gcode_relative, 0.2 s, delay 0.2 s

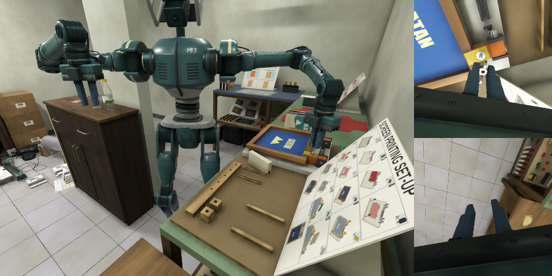R 367 -254 293, 1 0 -100, -1 100 0, 29. L 284 551 122, 1 -1 -100, 87 50 0, 13. Base. Camera 967 202 450, -90 -9 -42, -9 100 -1

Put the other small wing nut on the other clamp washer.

T2 G91 G1 X-0.4 Y-0.3 Z0.0 A-0.1 B0.0 C0.2 S0.2
